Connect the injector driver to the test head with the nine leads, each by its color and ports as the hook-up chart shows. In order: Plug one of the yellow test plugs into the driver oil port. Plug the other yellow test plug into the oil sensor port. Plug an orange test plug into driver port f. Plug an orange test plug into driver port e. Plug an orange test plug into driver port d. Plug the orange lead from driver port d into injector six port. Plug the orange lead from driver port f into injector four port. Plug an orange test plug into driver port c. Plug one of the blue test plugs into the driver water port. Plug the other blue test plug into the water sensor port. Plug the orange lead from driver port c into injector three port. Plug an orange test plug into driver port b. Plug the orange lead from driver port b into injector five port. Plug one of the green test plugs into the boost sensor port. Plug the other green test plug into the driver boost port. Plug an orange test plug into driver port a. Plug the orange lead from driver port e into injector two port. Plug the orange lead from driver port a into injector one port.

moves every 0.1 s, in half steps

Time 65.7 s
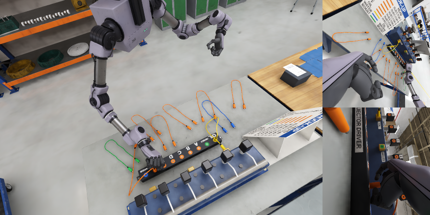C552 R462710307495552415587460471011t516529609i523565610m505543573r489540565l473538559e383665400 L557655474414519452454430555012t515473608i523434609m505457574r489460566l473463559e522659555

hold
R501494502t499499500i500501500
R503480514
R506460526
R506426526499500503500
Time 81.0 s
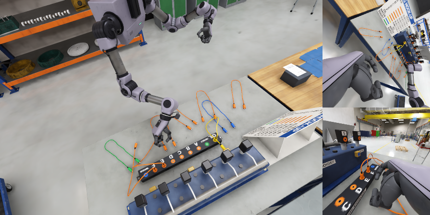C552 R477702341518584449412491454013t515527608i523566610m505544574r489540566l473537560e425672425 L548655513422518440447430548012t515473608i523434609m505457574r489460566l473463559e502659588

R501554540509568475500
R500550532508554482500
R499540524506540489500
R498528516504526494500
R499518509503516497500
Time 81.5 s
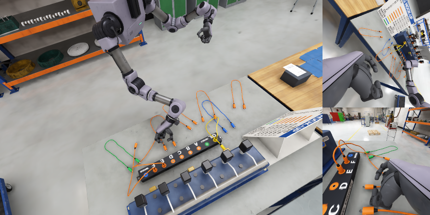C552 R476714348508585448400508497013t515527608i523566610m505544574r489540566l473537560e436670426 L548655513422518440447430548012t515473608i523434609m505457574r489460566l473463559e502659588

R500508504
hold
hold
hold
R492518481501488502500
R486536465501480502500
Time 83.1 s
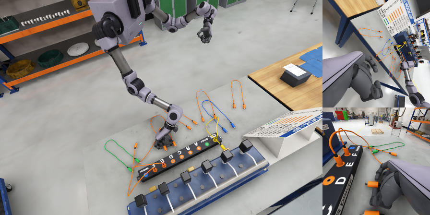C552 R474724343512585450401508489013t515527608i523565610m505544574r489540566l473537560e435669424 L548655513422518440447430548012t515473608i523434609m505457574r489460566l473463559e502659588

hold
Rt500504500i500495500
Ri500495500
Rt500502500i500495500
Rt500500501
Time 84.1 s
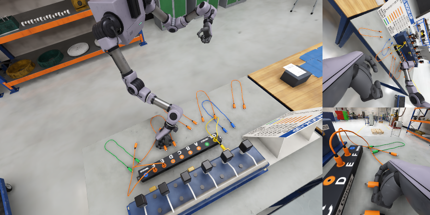C552 R474724343512585449401508489002t514533608i522555609m505544571r489540563l473537557e435669424 L548655513422518440447430548012t515473608i523434609m505457574r489460566l473463559e502659588

Rm500500497l500500498
Rm500500497r500500497l500500498
Rt504520490m500500497r500501497l500500498
hold
R499500503t504519491i498483489m500500497r500501498l500501498
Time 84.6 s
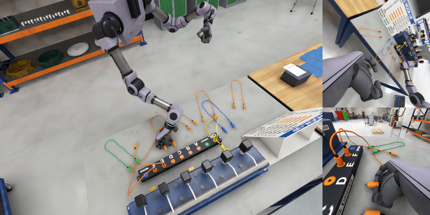C552 R474724343512585449401508490001t514533608i522555609m505544566r488541558l473537554e435669424 L548655513422518440447430548012t515473608i523434609m505457574r489460566l473463559e502659588

R496478506t504518491m500500497r500501498l500501498
R497450508t505517492i499484490
R502418504497488503500t504512495i499488494m500501498r500501498l500501498
R507400495497472508500t504511495i499490494m500501498r500501499
R510414487494452517500t504512495i499489494r500501499l500501499
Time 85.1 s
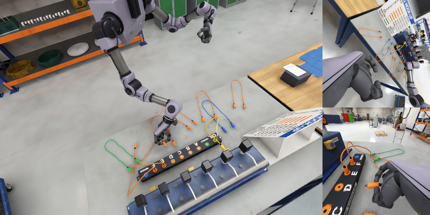C552 R475708344515585449402506480002t512533608i522555610m505545563r488542556l473539551e430671424 L548655513422518440447430548012t515473608i523434609m505457574r489460566l473463559e502659588

R516432476492436527500i499488493l500501499
R519452473489432532500l500501500
R520460470489432537500
R519468473486434540500i499489494m500500501
R519472473485436543500
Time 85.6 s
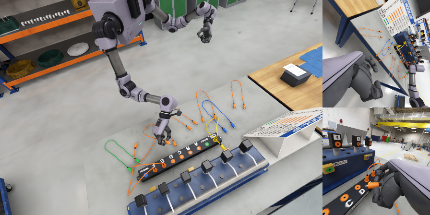C552 R480694337518586453433475430002t512533608i522555610m505545562r488543555l472540551e421672424 L548655513422518440447430548012t515473608i523434609m505457574r489460566l473463559e502659588

R518476475485436547500t504511495i499490494
R519478477484442550500
R517482478481442553500t504510495
R516486481481444553500
R512490482479448556500t504510496
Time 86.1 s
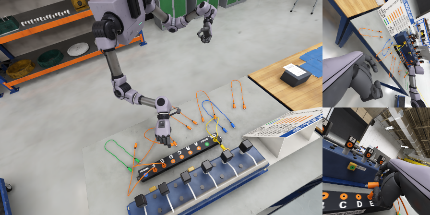C552 R484689331504584446497446416002t513533608i522555610m505545563r488543555l472540551e413671421 L548655513422519440447430548012t515473608i523434609m505457574r489460566l473463559e502659588

R513492484479450556500
R513494484478450558500t503511495
R509496485476452557500
R509500485472454559500
R507506486470456560500
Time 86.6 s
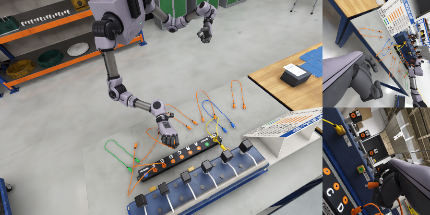C552 R486686327490568427561446442002t513533608i522555610m505545563r488543555l472540551e406670417 L548655513422518440447430548012t515473608i523434609m505457574r489460566l473463559e502659588

R506514483469458558500
R504526479471460555500
R500546472477472539500
R496564469487484520500
R495562476
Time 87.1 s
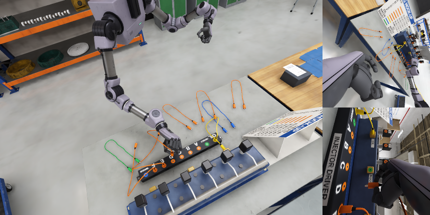C552 R487694320490544411591468474002t513533608i522555610m505545563r488543555l472540551e404667413 L548655513422518440447430548012t515473608i523434609m505457574r489460566l473463559e502659588

R496544484504500498500
R497524493
R498514496t503510496i499491495
Rt503507498i500494497
Rt503505498i500495497
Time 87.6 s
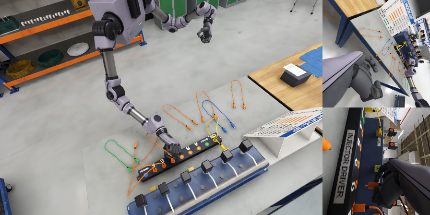C552 R487701318490545411591468474003t513533609i522555610m505545563r488543555l472540551e405666411 L548655513422518440447430548012t515473608i523434609m505457574r489460566l473463559e502659588

Rr500500501
hold
Rt501506497
Rt501507497i499494497
R500502500
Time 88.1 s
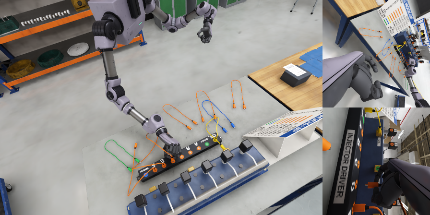C552 R487701318490545411591468474003t514532609i522555610m505545563r488543556l472540551e405666411 L548655513422518440447430548012t515473608i523434609m505457574r489460566l473463559e502659588

R500508500504500498500t502508497
R502514499506500500500
R502518499509500501500
R502518499509500501500t502507497
R500518500
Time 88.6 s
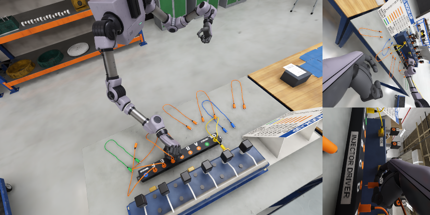C552 R487705318490550414591469472003t513532608i522556610m505545563r488543556l472540551e407667412 L548655513422519440447430548012t515473608i523434609m505457574r489460566l473463559e502659588

R500516500501500497500t502508497i500492496
R498512501498500490500t502511495i499490494
R496514502498500484500
R494518502498500484500t503512495i499489493
R494520502497500482500t504514494i499487492
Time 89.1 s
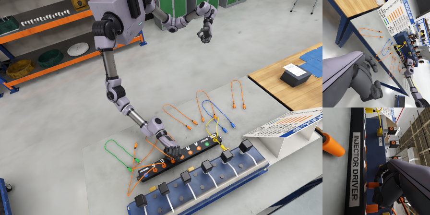C552 R487708318495550413588460472002t512533608i522555609m505545563r488543556l472540551e406666411 L548655513422518440447430548012t515473608i523434609m505457574r489460566l473463559e502659588

R493522505496498480500t505515493i499486491
R491526506498498479500t506517492i499484490
R491526506498500486500t508518491i499482488
R492526507501500493500t509519490i498480486
Rt509519490
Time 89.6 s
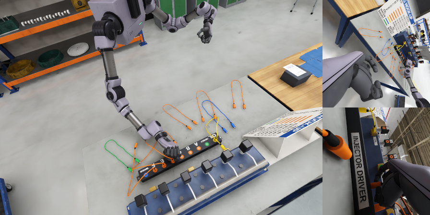C552 R487710318503547412580447474000t508536606i522555609m505545563r488543556l472540551e407665409 L548655512422518440447430548012t515473608i523434609m505457574r489460566l473463559e502659588

Rr500500499
R492518507501500502500
hold
hold
hold
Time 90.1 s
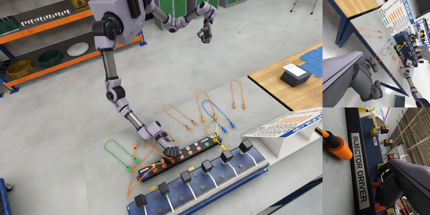C552 R487710318503547412580446474000t508537606i522555609m505545563r488543555l472540551e407665409 L548655512422518440447430548012t515473608i523434609m505457574r489460566l473463559e502659588

R497508503506500519500
R500500500508500536500t509515493i499483489m500500501r500499501l500500501
R502494499506500536500t506505498i500495495m500499505r500499505l500499504
R502494499503500523500t504494502i501507500m500498508r501496507l501498507
R502494499t503492502i501510500m500500506r500497507l500499506
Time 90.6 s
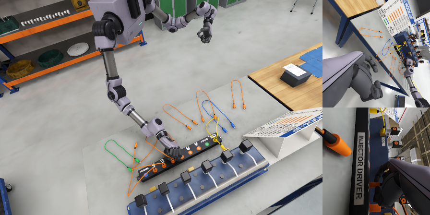C552 R487710318492551414590466472001t511534608i522557609m505544567r488541560l473539555e408666411 L548655513422519440447430548012t515473608i523434609m505457574r489460566l473463559e502659588

Rt504491502i501511501m500500506r500499506l500499504
Rt504494500i500506500m500500504r500501504l500499502
Rt502498499i500501500
Rt501501499
Rm500500501
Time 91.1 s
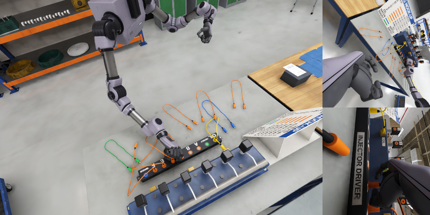C552 R487709318492550414590466472013t516527608i523566609m505543574r489540566l473537559e408666411 L548655513422519440447430548012t515473608i523434609m505457574r489460566l473463559e502659588

R502498504
R504484516
R503464524
R503434524
R504412520501502497500
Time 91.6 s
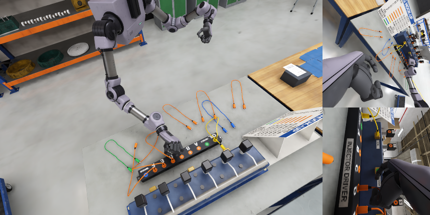C552 R488699322492551414590466472012t516527608i523566609m505543574r489540566l473537559e404668414 L548655513422518440447430548012t515473608i523434609m505457574r489460566l473463559e502659588

R506418526511514480500
R508440536522530459500
R509468544528540446500
R507490545527544444500
R505502543528546441500
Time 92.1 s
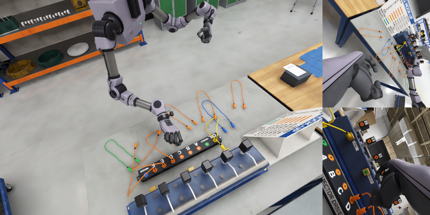C552 R489689333495571430557445439012t516527608i523566609m505543574r489540566l473537559e406671420 L548655513422518440447430548012t515473608i523434609m505457574r489460566l473463559e502659588

R505506543525546440500
R505510543524548443500
R504512546524550443500
R503514550522552443500
R502516553520554442500
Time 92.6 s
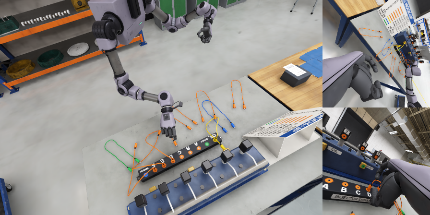C552 R490693346510584447492448415012t516527608i523566609m505543574r489540566l473537559e416675431 L548655513422518440447430548012t515473608i523434609m505457574r489460566l473463559e502659588

R503516555517556446500
R502514558516556448500
R501516562514558449500
R500516565513562452500
R503516570511566452500
